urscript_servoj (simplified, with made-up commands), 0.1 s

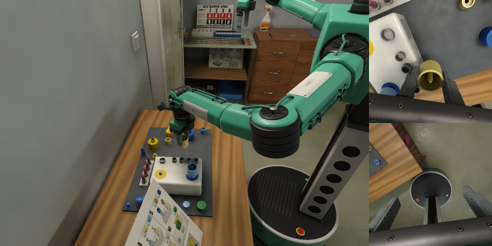R joints 103 29 -75 106 -72 106 -99, 495 -80 475, 0 0 -100, 0 -100 0, 110. L joints 73 73 -87 101 83 -77 22, 531 474 156, 0 -1 -100, -11 -99 1, 39. Torso joints 727. Base. Camera 197 1049 764, 39 -68 -62, -88 -48 -2
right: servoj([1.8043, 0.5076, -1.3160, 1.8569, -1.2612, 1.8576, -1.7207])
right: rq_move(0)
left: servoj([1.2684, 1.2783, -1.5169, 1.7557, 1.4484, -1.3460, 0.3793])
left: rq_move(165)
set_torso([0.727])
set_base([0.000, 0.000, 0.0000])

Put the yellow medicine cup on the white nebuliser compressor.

right: servoj([1.8053, 0.5074, -1.3154, 1.8554, -1.2602, 1.8589, -1.7217])
left: servoj([1.3129, 1.3119, -1.5570, 1.6298, 1.4915, -1.3309, 0.2217])
left: rq_move(181)
set_torso([0.726])
